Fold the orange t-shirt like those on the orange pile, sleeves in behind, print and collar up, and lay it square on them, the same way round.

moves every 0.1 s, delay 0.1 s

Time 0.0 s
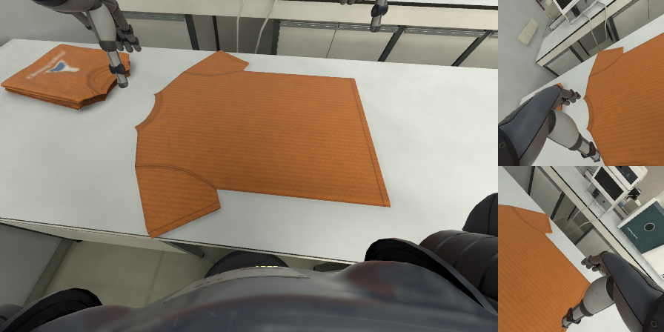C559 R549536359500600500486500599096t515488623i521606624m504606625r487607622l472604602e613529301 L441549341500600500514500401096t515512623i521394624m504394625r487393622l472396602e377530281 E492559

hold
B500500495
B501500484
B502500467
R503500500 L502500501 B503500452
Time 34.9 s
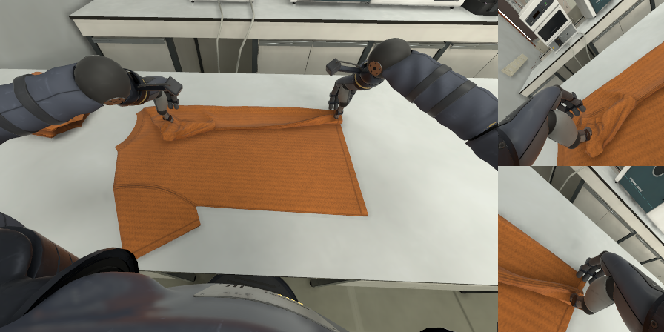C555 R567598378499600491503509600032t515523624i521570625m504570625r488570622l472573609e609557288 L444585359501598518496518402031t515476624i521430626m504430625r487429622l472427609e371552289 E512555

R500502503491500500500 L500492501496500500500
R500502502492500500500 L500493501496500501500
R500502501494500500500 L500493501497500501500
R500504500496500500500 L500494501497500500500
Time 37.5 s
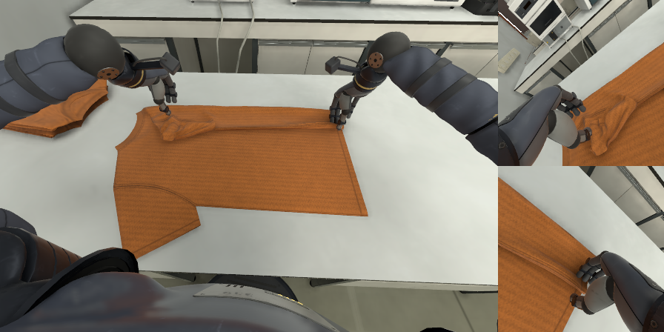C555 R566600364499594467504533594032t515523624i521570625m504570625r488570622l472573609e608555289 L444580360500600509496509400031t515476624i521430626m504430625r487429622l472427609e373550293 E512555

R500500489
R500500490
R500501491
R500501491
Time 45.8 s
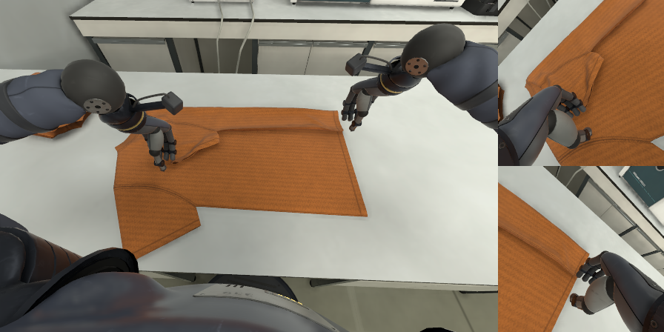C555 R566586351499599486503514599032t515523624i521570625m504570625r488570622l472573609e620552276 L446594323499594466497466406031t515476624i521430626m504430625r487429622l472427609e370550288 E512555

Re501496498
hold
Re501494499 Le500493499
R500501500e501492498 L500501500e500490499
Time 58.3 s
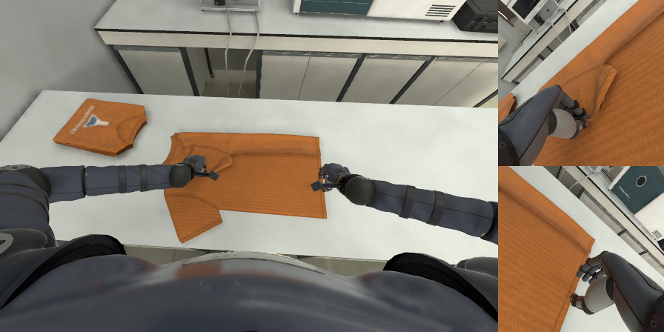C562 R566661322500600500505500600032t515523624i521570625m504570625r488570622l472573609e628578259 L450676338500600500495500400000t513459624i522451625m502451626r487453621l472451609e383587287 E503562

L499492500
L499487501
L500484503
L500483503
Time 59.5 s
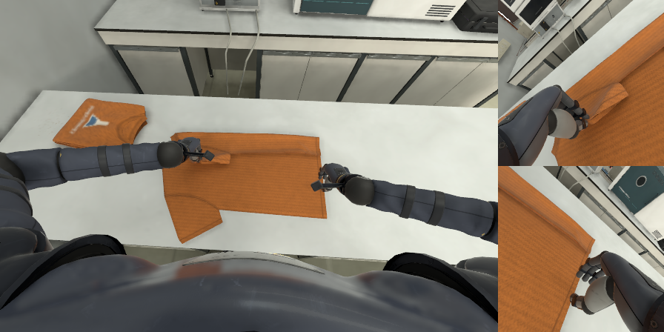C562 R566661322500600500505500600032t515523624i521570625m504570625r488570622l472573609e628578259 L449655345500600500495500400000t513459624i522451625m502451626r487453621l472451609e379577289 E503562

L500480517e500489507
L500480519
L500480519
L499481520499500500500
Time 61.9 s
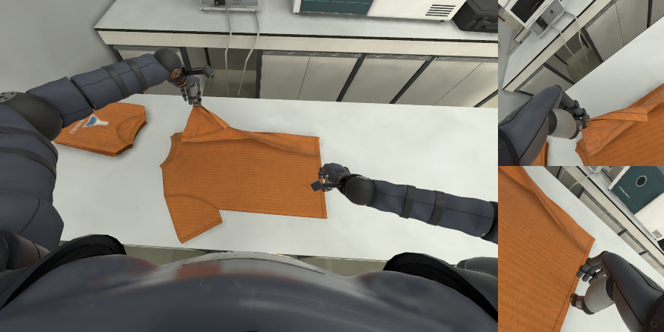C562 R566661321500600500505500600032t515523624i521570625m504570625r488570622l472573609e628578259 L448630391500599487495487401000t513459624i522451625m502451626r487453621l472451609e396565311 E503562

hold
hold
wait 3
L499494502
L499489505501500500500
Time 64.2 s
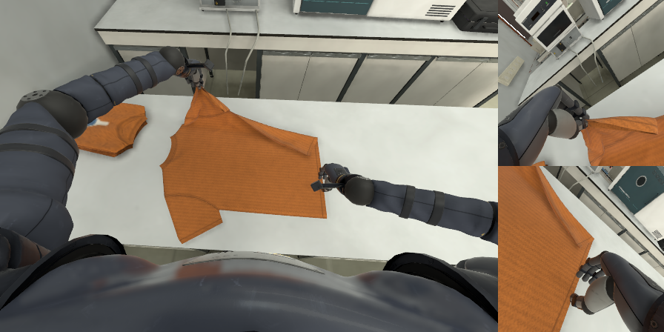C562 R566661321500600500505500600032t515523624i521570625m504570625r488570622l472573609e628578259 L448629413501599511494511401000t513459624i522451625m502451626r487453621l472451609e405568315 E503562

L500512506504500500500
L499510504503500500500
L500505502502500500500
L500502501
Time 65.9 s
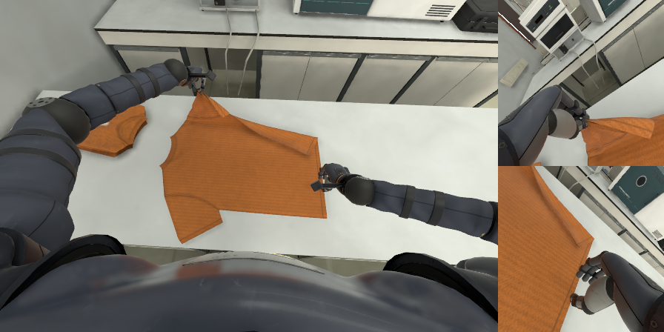C562 R566661321500600500505500600032t515523624i521570625m504570625r488570622l472573609e628578259 L448634412501599516495516402000t513459624i522451625m502451626r487453621l472451609e405571314 E503562

L501502482
L501501481499500500500
L500501480
L501501479499500500500
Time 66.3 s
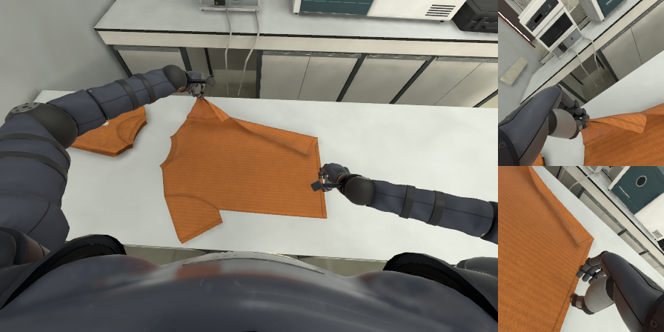C562 R566661321500600500505500600032t515523624i521570625m504570625r488570622l472573609e628578259 L449634404501599516495516401000t513459624i522451625m502451626r487453621l472451609e399571311 E503562

L501502478
L501503478
L501505478501500499500
L501508477
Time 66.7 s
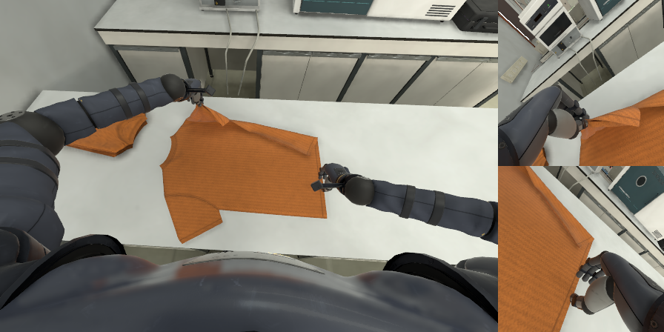C562 R566661321500600500505500600032t515523624i521570625m504570625r488570622l472573609e628578259 L449635395501599515495515401000t513459624i522451625m502451626r487453621l472451609e394572307 E503562

L500510477502500500500e489504489
L500512477502500500500
L500513477502500500500
L500515477502500500500
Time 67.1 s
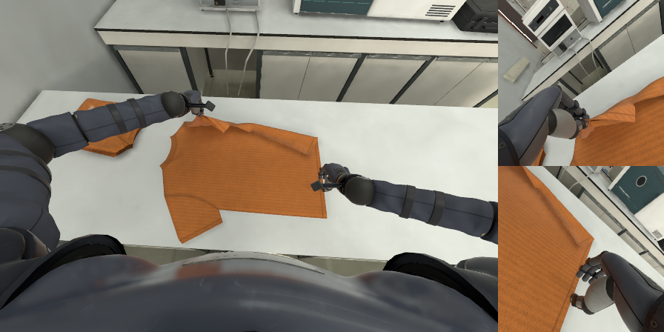C562 R566661321500600500505500600032t515523624i521570625m504570625r488570622l472573609e628578259 L449640385501598518495518402000t513459624i522451625m502451626r487453621l472451609e389574302 E503562

L501515478502500500500
L501515479503500500500
L500515479503500500500
L500516480503500500500
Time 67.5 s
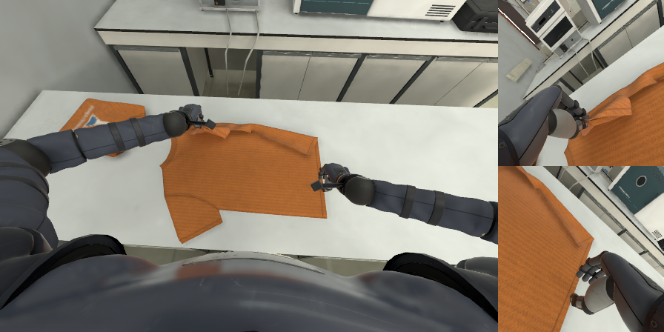C562 R566661321500600500505500600032t515523624i521570625m504570625r488570622l472573609e628578259 L450646376501598522495522403000t513459624i522451625m502451626r487453621l472451609e386579296 E503562

L500516481503500500500
L500517481503500500500e497508490
L501517482503500499500
L500517483503500499500
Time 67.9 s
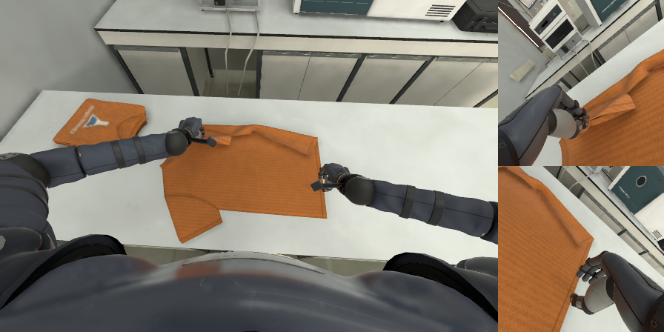C562 R566661322500600500505500600032t515523624i521570625m504570625r488570622l472573609e628578259 L450653368501596526495526404000t513459624i521451625m502451626r487453621l472451609e384583291 E503562

L500517483503500500500
L500515484503500500500
L500514485503501500500
L499514486
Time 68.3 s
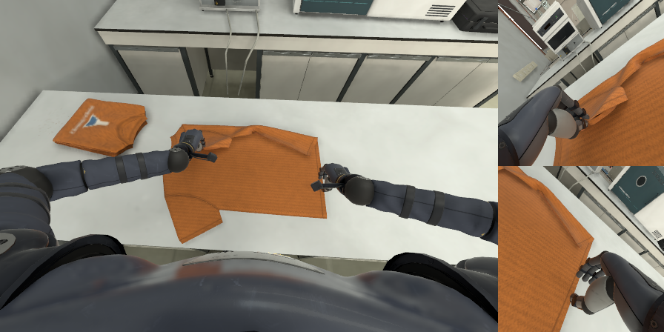C562 R566661321500600500505500600032t515523624i521570625m504570625r488570622l472573609e628578259 L450660361502595531495531405000t513459624i521451625m502451626r487453621l472451609e383588286 E503562

L500513487501500500500
L500512488
L499511489501500500500
L499510490502500500500
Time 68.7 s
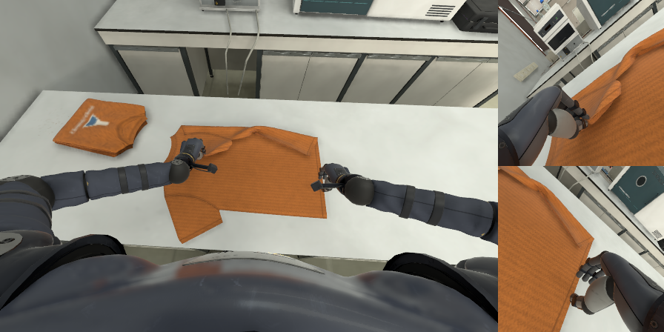C562 R566661321500600500505500600032t515523624i521570625m504570625r488570622l472573609e628578259 L449666355502595532495533406000t513459624i521451625m502451626r487453621l472451609e383591283 E503562

L500508491
L500505494
hold
hold
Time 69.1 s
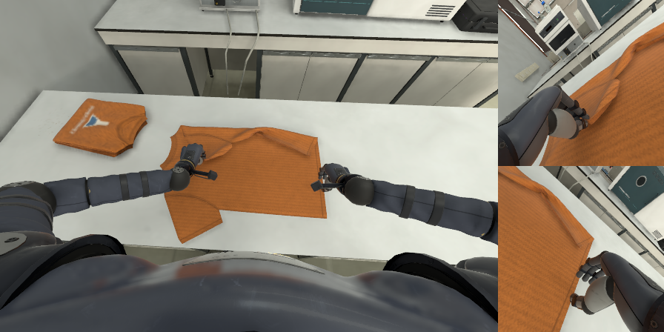C562 R566661321500600500505500600032t515523624i521570625m504570625r488570622l472573609e628578259 L449669352502594534495534406000t513459624i521451625m502451626r487453621l472451609e383593280 E503562

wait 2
R499500505500501500500 L500501500
R499500512500503500500 Le500498503
R498500517500504500500 L499501499
R499500519500505500500 L499501500
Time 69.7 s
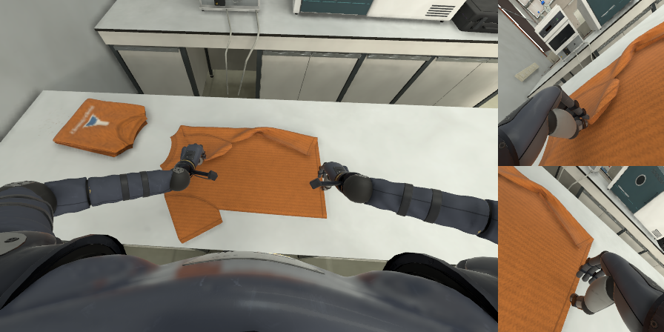C562 R566661324500600500507500600032t515523624i521570625m504570625r488570622l472573609e627579261 L449669352502594534495534406000t513459624i521451625m502451626r487453621l472451609e384593281 E503562

R498501520500505500500 L500502499
R498501521500505500500 L500502498
R497501523500506500500e489507518 L499502498
R497502525500507500500e488507519 L499502498
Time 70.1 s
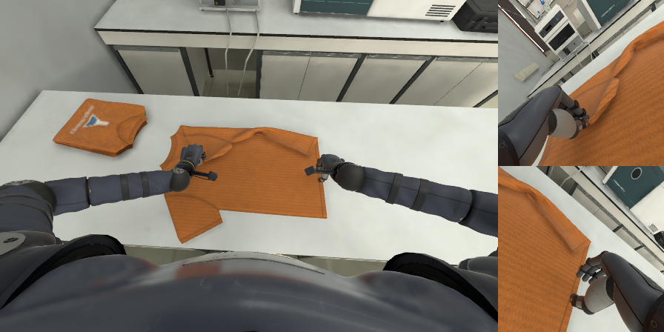C562 R565662332500600500515500599032t515523624i521570625m504570625r488570622l472573609e624582266 L449669352502594534495534406000t513459624i521451625m502451626r487453621l472451609e383593281 E503562

R497503526500507500500e487508518 L499502499
R497503526500506500500 L500502499
R497503525500506500500 L500502498
R497503524501507500500 L500502498
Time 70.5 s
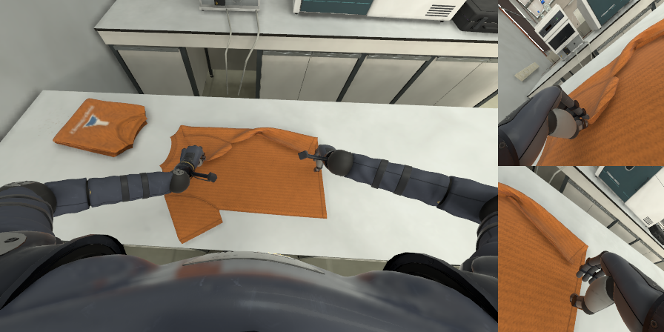C562 R564663343499600499524501597032t515523624i521570625m504570625r488570622l472573609e619585273 L449670351502594534495534406000t513459624i521451625m502451626r487453621l472451609e384593280 E503562

R497504524501507500500 L499502498
R497505524500507499500 L500502498
R497507522500508499500 L500502499
R497508521500507500500 L500502499
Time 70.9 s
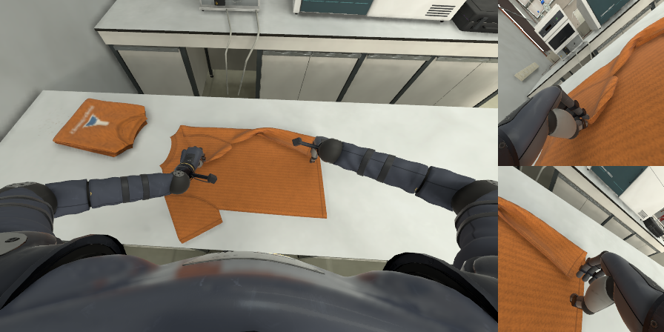C562 R563665354500600500534501594032t515523624i521570625m504570625r488570622l472573609e612589280 L449671351502594534495534406000t513459624i521451625m502451626r487453621l472451609e384594280 E503562

R498508519500506500500e484505514
R498507517501506500500e485504513 L500501498
R498506515501505500500
R498505512500504500500 L499501499
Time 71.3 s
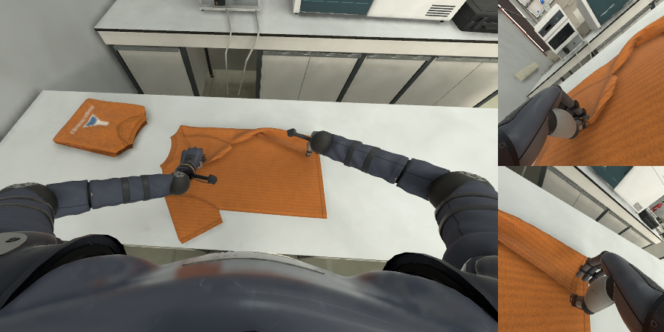C562 R562668362500600500544501590032t515523624i521570625m504570625r488570622l472573609e605592286 L449672350502594534495534406000t513459624i521451625m502451626r487453621l472451609e384594280 E503562

R499503507500503500500
hold
hold
hold
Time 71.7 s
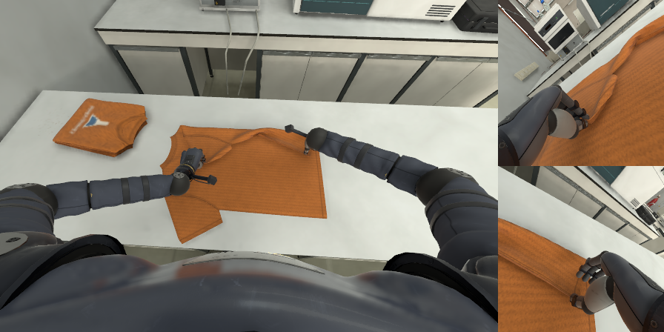C562 R561670366499600499547501588032t515523624i521570625m504570625r488570622l472573609e602593288 L449672350502594534495534406000t513459624i521451625m502451626r487453621l472451609e384594279 E503562

R499502500
R498505500 L500500500
R498507500
R498508500
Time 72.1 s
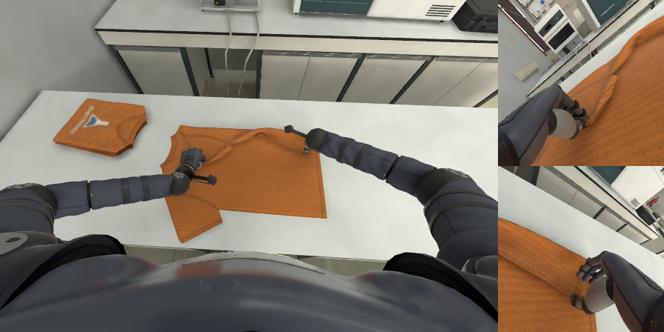C562 R561671366500600500547501588032t515523624i521570625m504570625r488570622l472573609e601594288 L448672350502594534495534406000t513459624i521451625m502451626r487453621l472451609e384594280 E503562

R498508500501499499500
R498508499
R498507499
R498505500
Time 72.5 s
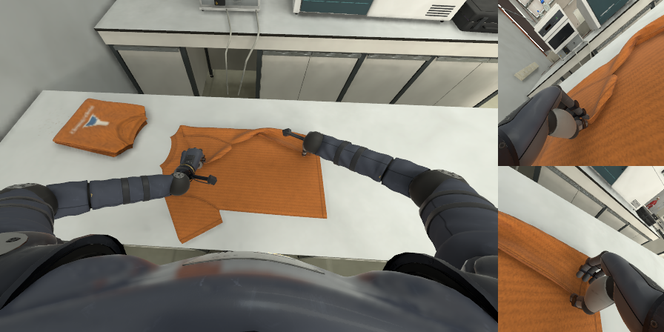C562 R560674366500600500547499588032t515523624i521570625m504570625r488570622l472573609e599596288 L448672350502594534495534406000t513459624i521451625m502451626r487453621l472451609e384594280 E503562

hold
R500501500
hold
Rm500499500
Ri500499500
Rt500505500i500496500m500496500r500496500l500496500
R501500501m500495500r500495500l500495500
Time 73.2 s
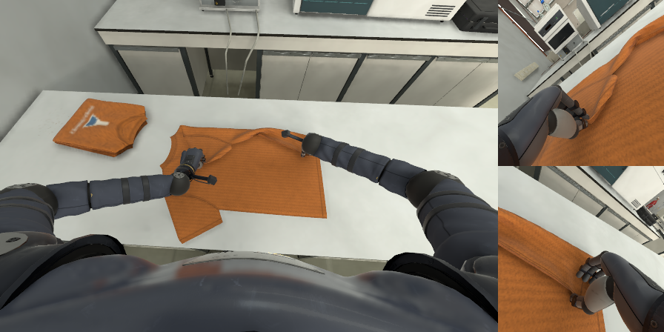C562 R559676366500600501547499588032t515523624i521570625m504570625r488570622l472573609e598596288 L449672350502594534495534406000t513459624i521451625m502451626r487453621l472451609e384594280 E503562

R501500502t500505500i500495500m500495500r500495500l500495500
R501500502t500504500i500495500m500495500r500495500l500495500
R501500502t500504500i500495500m500495500r500495500l500495500
R501500502t500504500i500495500m500495500r500495500l500495500
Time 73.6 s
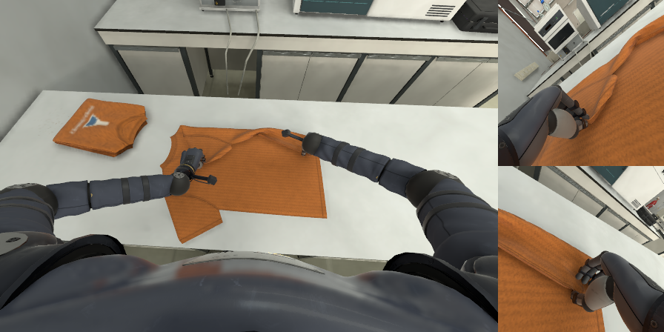C562 R560676366501600501547499588021t515528624i521565625m504564625r488565622l472567609e598596288 L449672350502594534495534406000t513459624i521451625m502451626r487453621l472451609e384594280 E503562

R501500502t500504500i500495500m500495500r500495500l500495500
R501500502t499504500i500495500m500495500r500495500l500495500
Rt499505500i500495500m500495500r500495500l500495500
R501501501t500505500i500494500m500494500r500494500l500495500
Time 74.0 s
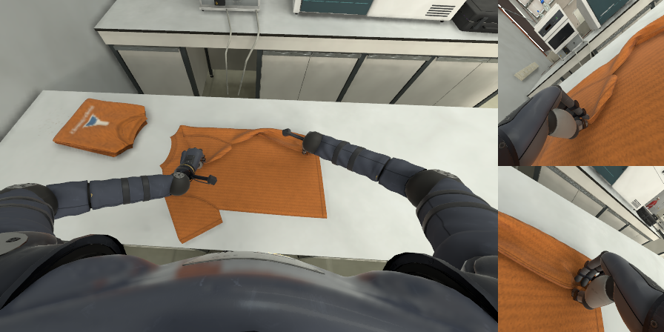C562 R560676367500600501546499589011t515533625i521559626m504558626r488558622l472560609e598596289 L449672350502594534495534406000t513459624i521451625m502451626r487453621l472451609e384594280 E503562

R501501501t500505500i500494500m500494500r500494500l500495500
Rt500506500i500493500m500494500r500494500l501495500
Rt500507500i500493499m500494500r500494500l501495500
Rt500509499i500492498m500494499l500495500
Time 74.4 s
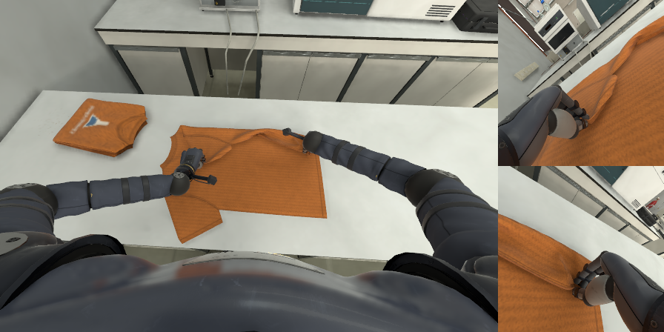C562 R561676368500600501547499589002t515536625i521554626m504553626r488551622l472554609e598596289 L449672350502594534495534406000t513459624i521451625m502451626r487453621l472451609e384594280 E503562

Rt501513496i499492497m500496498
Rt502528489i498484494m501491495l500498500
Rt504540480i497478490m502488493
Rt505542478i496476489m502487493
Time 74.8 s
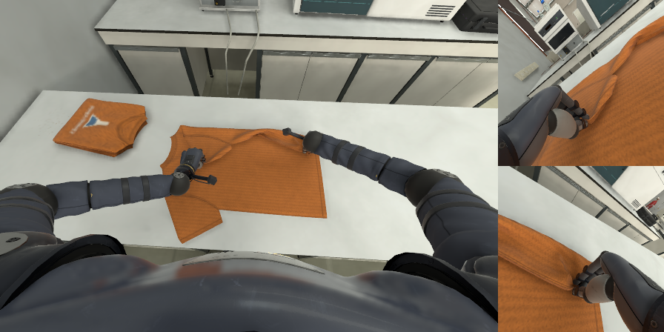C562 R560676368500600501547499589000t515537626i522553626m503551627r488547622l472549609e598596289 L449672350502594534495534406000t513459624i521451625m502451626r487453621l472451609e384594280 E503562

Rm500486493
hold
hold
hold
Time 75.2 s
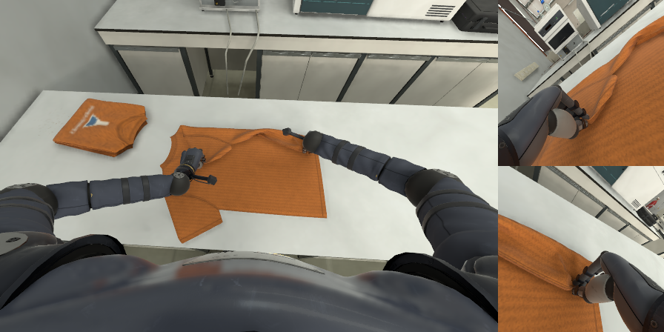C562 R560675368500600501546499589000t516537626i522551626m505552627r488547622l472549609e598596289 L449672350502594534495534406000t513459624i521451625m502451626r487453621l472451609e384594280 E503562

Rm501486492
hold
R501500499
R502497500500498500500t506543478 L500499500500499500500
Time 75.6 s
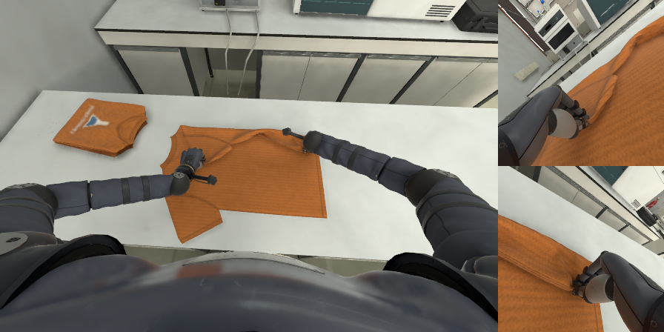C562 R560675368500600501546499589000t515537626i522551626m501551627r488547622l472549609e598596289 L449672350502594534495534406000t513459624i521451625m502451626r487453621l472451609e384594280 E503562

R504494501500497500500 L500498500
R505492501499496500500 L500498499
R504492500499495500500 L499498499
R504492501500494500500 L499498500
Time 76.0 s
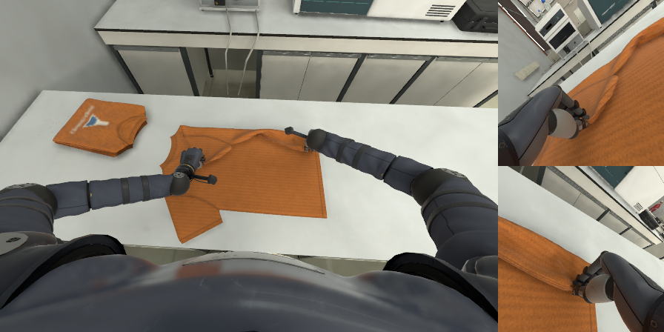C562 R562673368500600500543500590000t515537626i522551626m501551627r488547622l472549609e600594288 L448672350502594534496534406000t513459624i521451625m502451626r487453621l472451609e384594279 E503562

R505494501501494500500 L499498500
R505496501501494500500 L499498500
R506498500502493500500 L499498499
R506499499503493500500e510494496 L499498499
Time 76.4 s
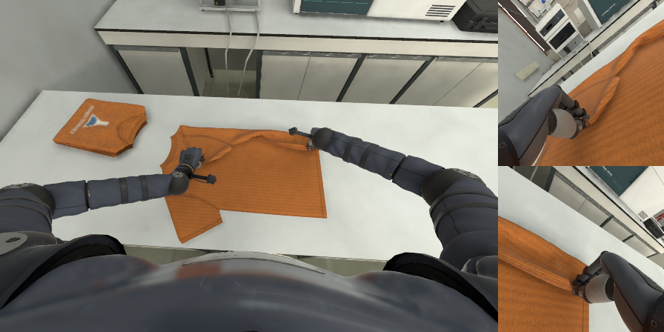C562 R564671369501600501534499594000t515537626i522551626m501552627r488547622l472549609e603592287 L448671350502594534496534406000t513459624i521451625m502451626r487453621l472451609e383593279 E503562

R507500498503493499500
R507499499503494499500 L499500500
R507500498503494499500 L498500500
R506500498504493499500 L498501499
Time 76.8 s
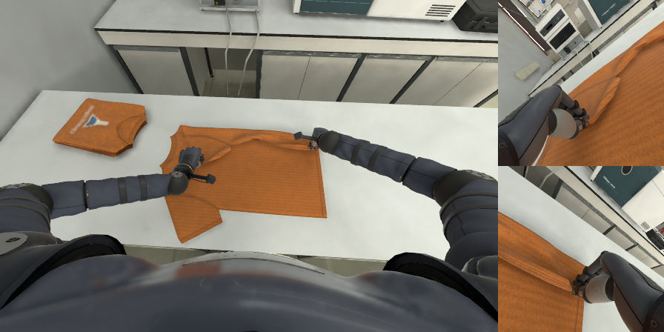C562 R567670368502600506524494597000t515537626i522551626m501552627r488547622l472549609e607590285 L447670350502594534496534406000t513459624i521451625m502451626r487453621l472451609e382593279 E503562

R505500498504493500500
R505500498504494500500 L499501499
R505501498504495500500 L499502499
R504503498504496499500 L499502499
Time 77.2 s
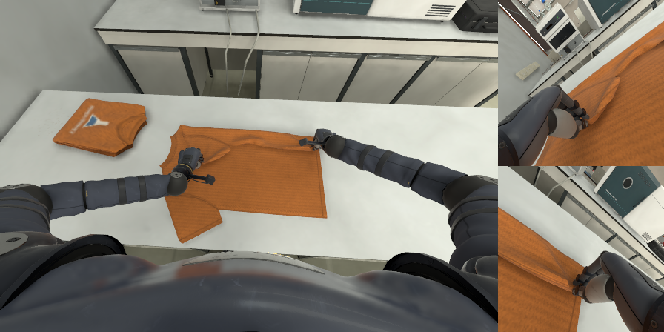C562 R569670368501599512514488598000t515537626i522551626m501552627r488547622l472549609e610589282 L447671349502594534496534406000t513459624i521451625m502451626r487453621l472451609e382593279 E503562

R503504498504496499500 L499502499
R502504498504496500500 L499502500
R502503498504496500500 L499502500
R502503498503497500500 L500502499
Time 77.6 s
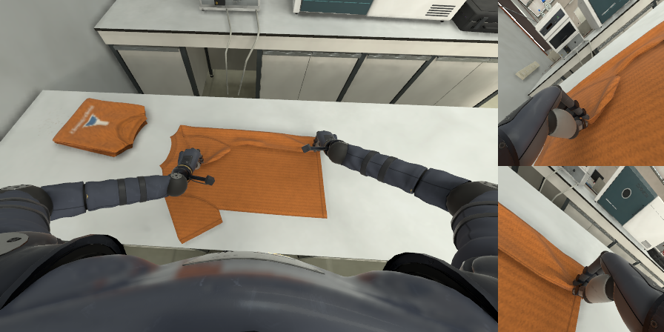C562 R570672367501598518508482598000t515537626i522551626m501552627r488547622l472549609e612590279 L447672349502594534496534406000t513459624i521451625m502451626r487453621l472451609e382593278 E503562

R502503499502498500500 L500502499
hold
hold
hold
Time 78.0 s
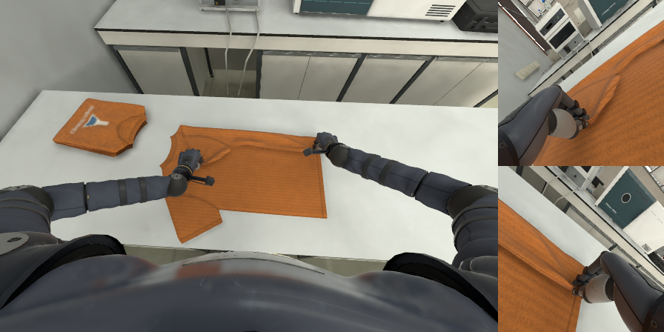C562 R571673367501598520506480598000t515537626i522551626m501552627r488547622l472549609e612591277 L446672349502594534496534406000t513459624i521451625m502451626r487453621l472451609e383594278 E503562

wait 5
R500501499 L500501498499500500500
R500502499499499500500 L500502497497500500500
R501502500498499500500 L499502496496501501500
R501501500 L499501496496501501500
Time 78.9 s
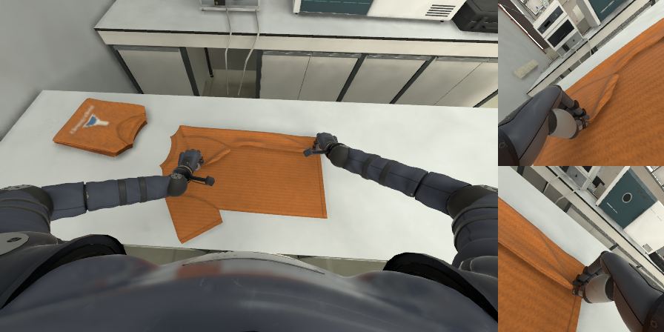C562 R571673367501598519505481598000t515537626i522551626m501552627r488547622l472549609e612591277 L447673348502595531495531405000t513459624i521451625m502451626r487453621l472451609e382593278 E503562

R500501500499500500500 L500501498497500500500
hold
hold
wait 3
R500500499499500500500t505542478 L500499499498500500500m503511494
